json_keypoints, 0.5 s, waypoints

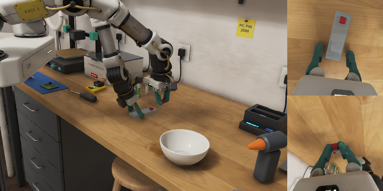R 590 -17 121, 11 18 -98, -78 -59 -20, 13. L 492 81 23, 37 28 -88, 60 -80 0, 61. Camera 517 -959 510, 0 93 -37, 100 1 5
{"right": {"points": [576.4, -38.4, 238.5, 603.0, -7.3, 124.5, 576.9, -26.9, 117.9]}, "left": {"points": [447.7, 47.7, 129.2, 516.6, 49.0, 23.0, 468.1, 113.5, 23.0]}}

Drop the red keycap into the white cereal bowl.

{"right": {"points": [592.9, -152.1, 227.5, 629.6, -140.8, 113.4, 614.1, -152.7, 109.0]}, "left": {"points": [437.8, 38.3, 179.4, 506.6, 38.7, 73.1, 458.5, 103.5, 72.9]}}
